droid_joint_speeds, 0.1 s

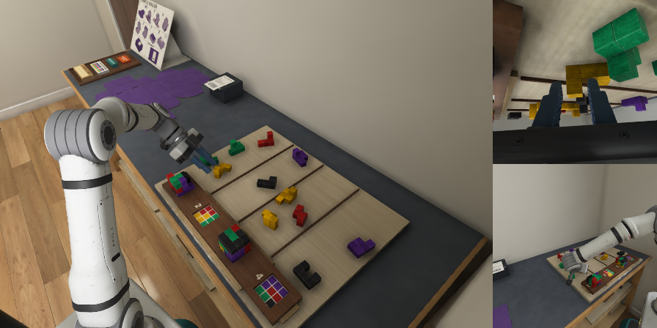R joints -36 27 99 -43 77 -52, 539 168 59, 21 -67 -71, 95 30 0, 28. Torso joints 289. Camera 88 -397 725, 54 49 -69, 62 -78 -6

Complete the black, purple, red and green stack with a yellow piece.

[0.06, -0.01, 0.09, -0.04, -0.10, 0.03, 0.75, 0.000]
